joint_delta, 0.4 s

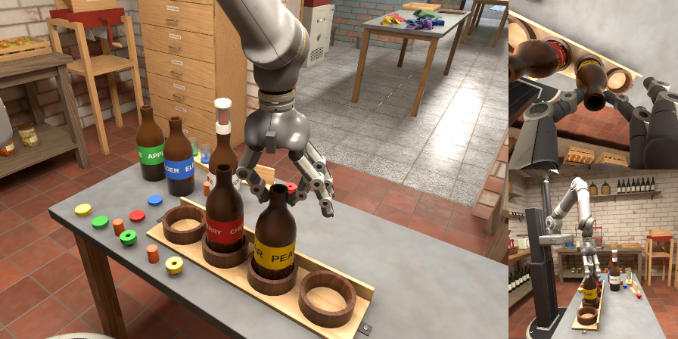R joints 17 46 -34 105 27 43 -20, 457 -389 223, 3 -7 -100, 43 -90 7, 31, tips 0 -27 175, 30 95 176, 0 27 178, -30 95 176. Torso joints 876. Camera -14 -685 612, 68 51 -52, 61 -79 3

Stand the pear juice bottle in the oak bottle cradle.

R494489492501488512503521t500490501i500520490m500511500r500520490
